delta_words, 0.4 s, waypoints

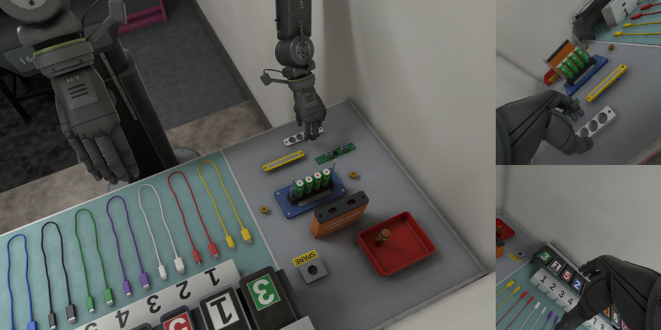R -200 395 281, 0 100 0, 40 0 -92, 81, tips 13 -10 103, 18 89 104, 3 90 105, -11 90 102, -24 88 86. L 98 742 552, 0 100 0, -40 0 92, 36, tips 12 -15 105, 20 -63 106, 5 -64 105, -9 -34 55, -18 -32 50. Base. Camera 774, -5 85 52, 100 6 0

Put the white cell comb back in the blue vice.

R near 1 tipaway 0 L right 1 down 19 tipaway 0 close 15t500493500i500511500m500508500r500500499l500499499 B500500500
